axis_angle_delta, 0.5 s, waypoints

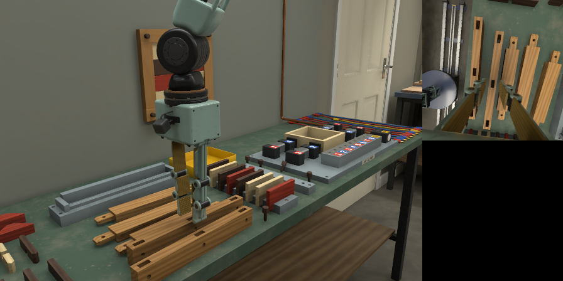R 641 356 54, 0 0 -100, 100 0 0, 40. Base. Camera 87 803 412, 71 -65 -28, -69 -73 -3

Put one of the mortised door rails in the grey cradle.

position: -0.1 0.0 -1.6; rotation: 0.67 -0.74 -0.07 0.2
base: 0.0 0.0 0.0
